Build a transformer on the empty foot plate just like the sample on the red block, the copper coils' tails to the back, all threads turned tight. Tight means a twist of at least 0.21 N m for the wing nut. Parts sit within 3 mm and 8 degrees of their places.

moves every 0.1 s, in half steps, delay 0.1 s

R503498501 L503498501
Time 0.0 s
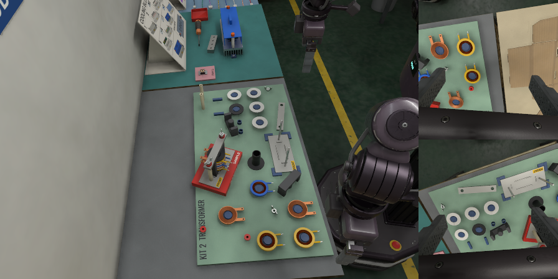C552 R559641427500600500482500402110e636559465 L553653305500600500482500402110e630574306

R503494501 L503494501
R504486503e495488498 L504484503e496486500
R504478503e495478498 L504476503e496478500
R503482501e495482498 L504480503e496482500
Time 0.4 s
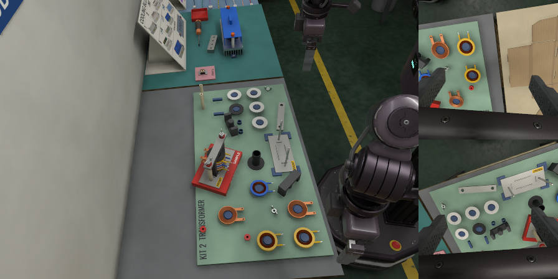C552 R559638427500600500482500402110e636557465 L553650305500600500482500402110e630572306

hold
hold
hold
R504498503
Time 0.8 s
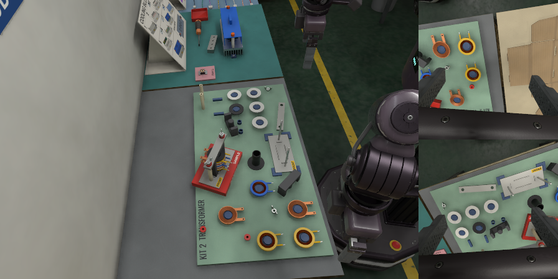C552 R558637427500600500482500402110e636556465 L553649305500600500482500402110e630571306

hold
B503501503
B511503514
B523506528
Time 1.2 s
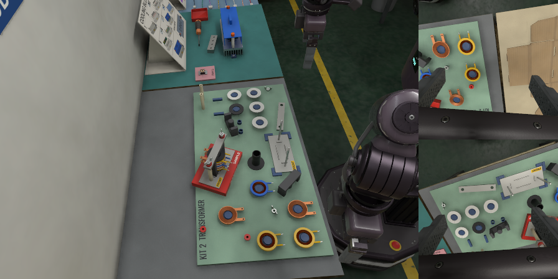C552 R557637426500600500484500401110e633556464 L554649303500600500484500401110e629571305

B533509541
B539511548
B540511549
B536510544
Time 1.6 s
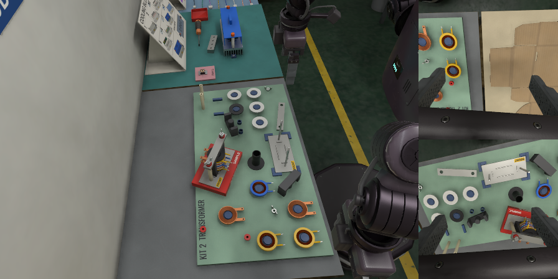C552 R537638408500600500498500400110e608556457 L551650286501600500498500400110e627571299

B527507534
B515504520
hold
hold
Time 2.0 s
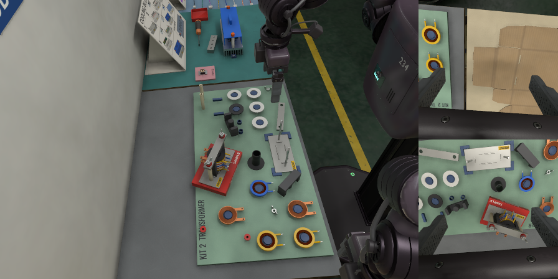C552 R530637398500600500505500400110e598555453 L552650277500600501504501400110e628571296

hold
hold
hold
hold
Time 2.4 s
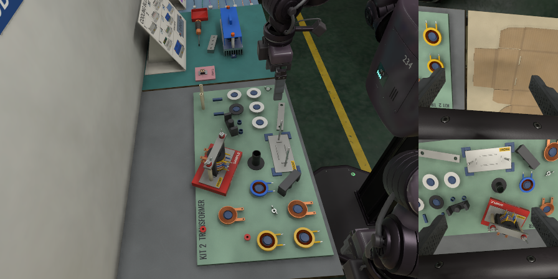C552 R531637399500600500504500400110e598556452 L553649278500600500504500400110e627571296

hold
hold
hold
hold
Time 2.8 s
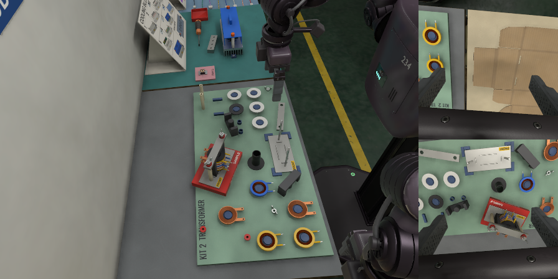C552 R531637399500600500504500400110e598556452 L553649278500600500504500400110e627571296

hold
L503500501
L506500499503502501500
L511500499506504504500
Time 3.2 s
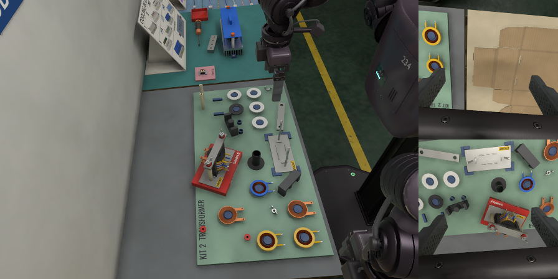C552 R531637399500600500504500400110e598556452 L553650278500600501504501400110e627571295

L512504497507504506500
L514508496509504505500
L514508498511506506500
L514510498513508509500
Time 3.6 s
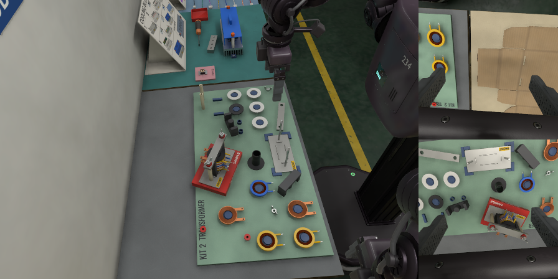C552 R531637398500600500504500400110e598556452 L555651276496600509500509400110e632574293

L518516500516512510500
L517520503517514512500
L512522507518514514500e527540472
L510526513520518515500e525548468
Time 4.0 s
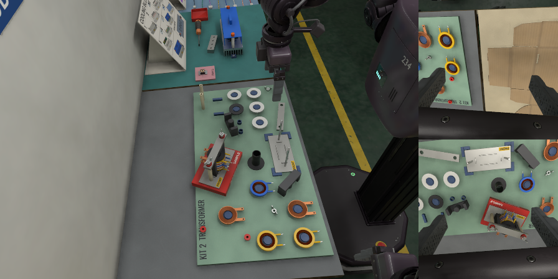C552 R531637399500600500504500400110e598556452 L558656277488597522489521403110e639581287

L507530519522520518500e523552469
L499532525523522520500e519558469
L491534533522526523500e509564467
L481536540520528524500e502570466
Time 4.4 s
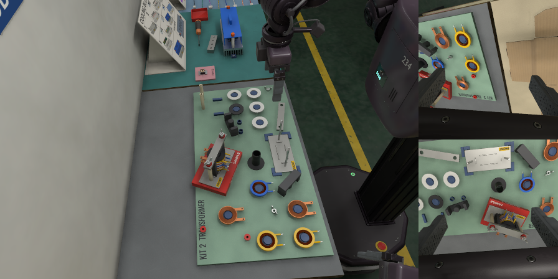C552 R531637398500600500504500400110e597556452 L558663282479589541467534412110e644594281

L470536549519530526500e495576467
L458534557518532529500e480584467
L447530567516534530500e464584471
L440526579512536530500e450582475
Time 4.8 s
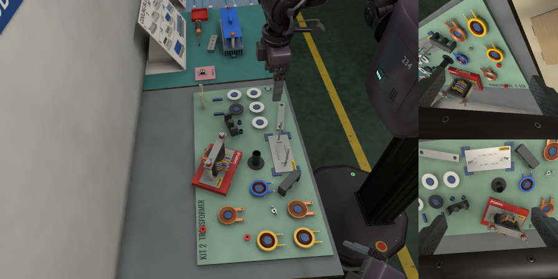C552 R531637398500600500504500400110e597556452 L548671294474577559440535428110e641612274

L432520590508540532500e433576481
L428510600505542533500e423564486
L431502608502544532500e419556496
L438492613499544531500e411540504
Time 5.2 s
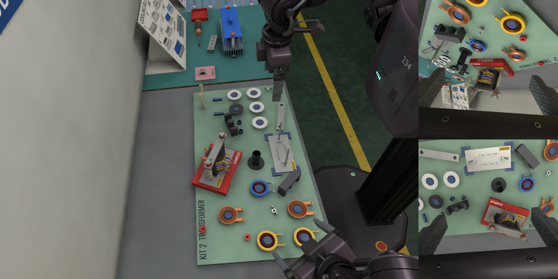C552 R531637399500600500504500400110e598556452 L532674315478568570413519454110e624626271

L451488616497546530500e407524509
L463486615493546528500e408510515
L477486610489544523500e413492521
L490486602485544520500e417480526
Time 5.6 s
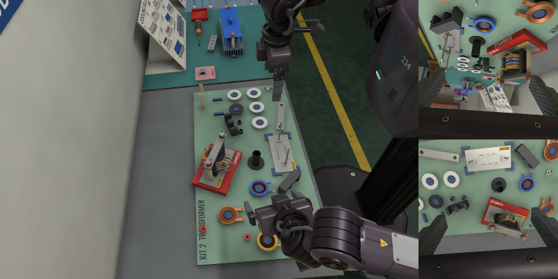C552 R531637399500600500504500400110e598556452 L523672340489568572401499487110e605628274

L502490590484544517500e422470528
L509494575480540514500e431460532
L513494560477538513500e439452535
L515496546476536514500e449444537
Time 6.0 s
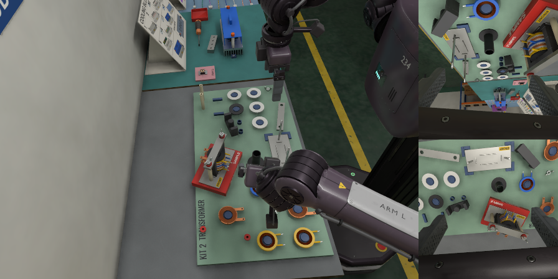C552 R531637399500600500504500400110e598556452 L523671357503578562403488520110e590620281

L513496532473532513500e456442538
L509496520471530514500e463440539
L509496509470526512500e470440540
L507494501471524509500e479438539
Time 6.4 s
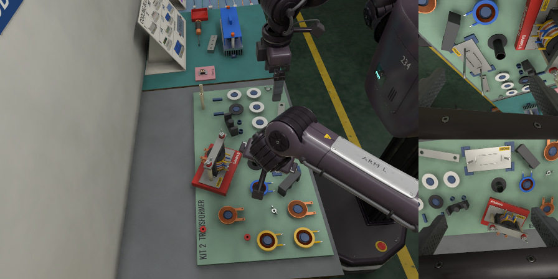C552 R531637399500600500504500400110e598556452 L525670361508590543412486545110e582607289

L505492491472520511500e485440538
L501490484472518511500e491444537
L501490479473516508500e495448536
L499488478475512507500e498452534
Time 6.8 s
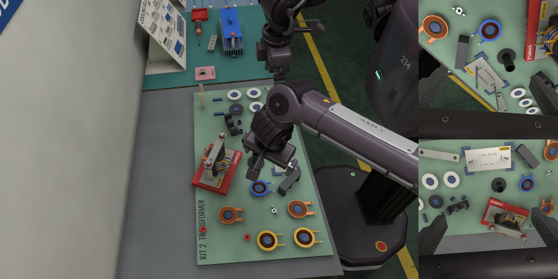C552 R531637399500600500504500400110e598556452 L525669357506597522420491560110e581594296

L498486477477510508500e501456530
L498486477481508507500e504462527
L499486478483506506500e503468525
L499488483486504504500e501476522
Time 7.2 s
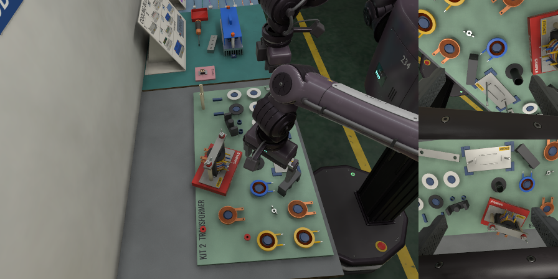C552 R531637399500600500504500400110e598556452 L524666352502600506424497565110e582586302

L500490487488504503500e500480520
L499492489492502502500e500486513
L500494496
L502496499498500501500
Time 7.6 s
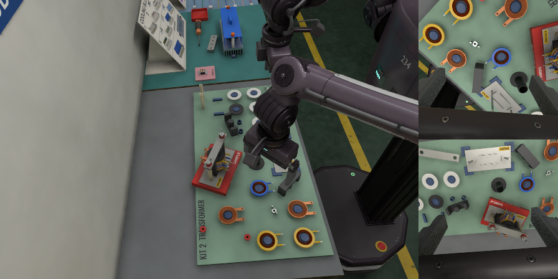C552 R531637399500600500504500400110e598556452 L524664349500600501426500567110e583582304

hold
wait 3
L504498503
L504498505
hold
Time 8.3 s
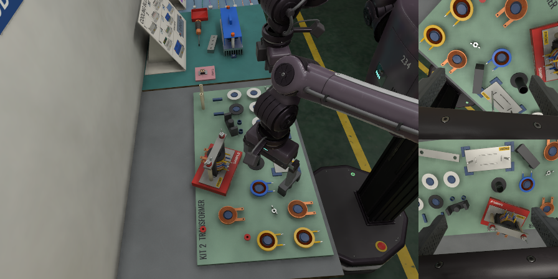C552 R531637399500600500504500400110e598556452 L524664349500600500426500567110e583582304

hold
hold
R499510507500506500460
R493522512500512500460
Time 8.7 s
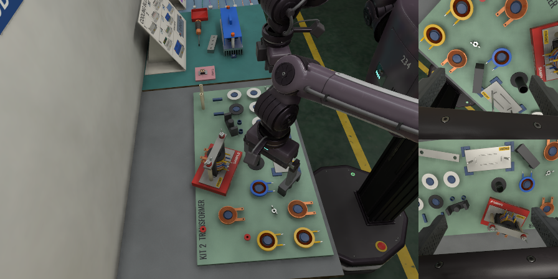C552 R530638399500600500503500400110e597556452 L524664349500600500426500567110e583582304

R485536520500522500460
R481548526500530500500
R479558530500534500500
R476560529499534503460e452524516
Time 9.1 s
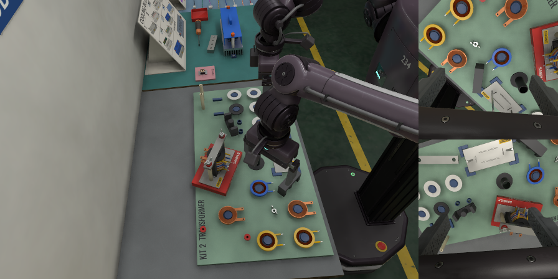C552 R526649404501600500481500402088e590558454 L524664350500600500426500567110e583582304

R478560528499534503460e446528521
R479560530500536500467e442532523
R479560530500536500500e444536522
R479560530500536500500e449536519
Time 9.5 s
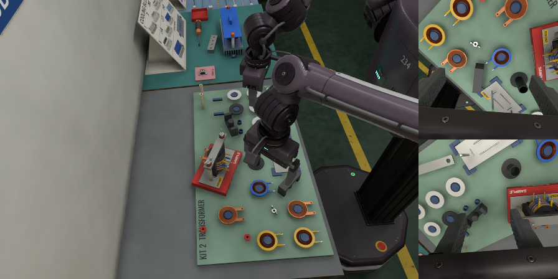C552 R520662410500600500456500410041e579565459 L524664350500600500426500567110e583582304

R477558531501536502500e448542520
R476560529501534502500e444550526
R476560529500534500500e444558531
R478560528500536500500e446562532
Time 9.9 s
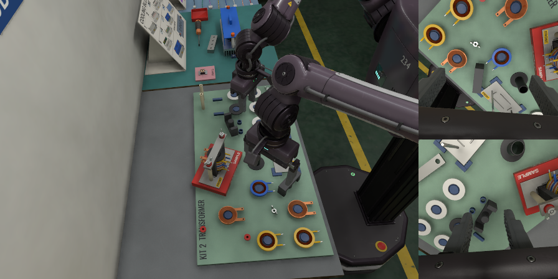C552 R515676416501600500433501426040e567575466 L524664350500600500426500567110e583582304

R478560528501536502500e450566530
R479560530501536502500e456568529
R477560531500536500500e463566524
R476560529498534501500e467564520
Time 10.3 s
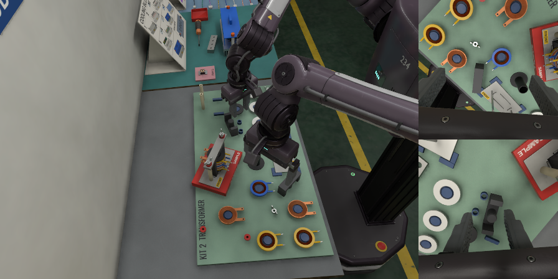C552 R509690422501600500415501447040e558589472 L524664350500600500426500567110e583582304

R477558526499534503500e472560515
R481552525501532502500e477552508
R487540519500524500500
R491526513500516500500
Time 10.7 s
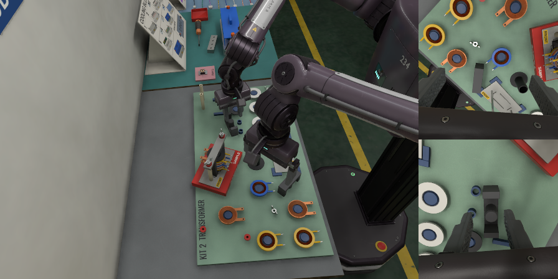C552 R504701427501600500405500468040e553600475 L524664350500600500426500567110e583582304

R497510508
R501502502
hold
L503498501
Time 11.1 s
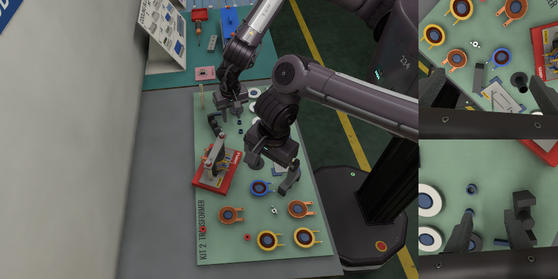C552 R503703428500600500404500471040e553601475 L524664350500600500426500567110e583582304

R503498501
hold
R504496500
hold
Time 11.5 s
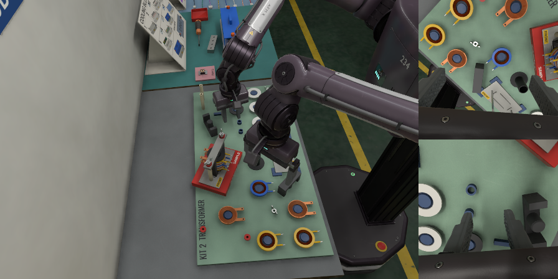C552 R504703428500600500404500471040e553601476 L524664350500600500426500567110e583582304

hold
hold
R491498504500506500500
R477498507500514500500e491520491
R459500506500522500500e485532483
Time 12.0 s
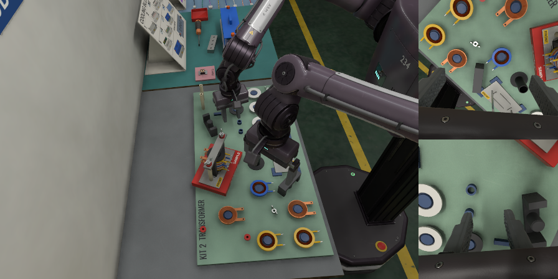C552 R502703428500600500403500474040e552603475 L524664350500600500426500567110e583582304

R444500509500528500500
R438500509500532500500
R441500510501532502500
R453498509501524502500
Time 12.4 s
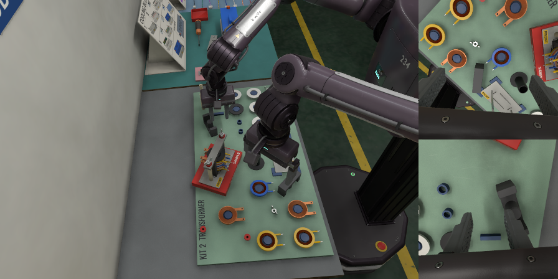C552 R489703430501600500400501496040e549609467 L524664350500600500426500567110e583582304

R469498506501520502500
R488498503501534502500
R499498503500556500500
R504498503498576501500
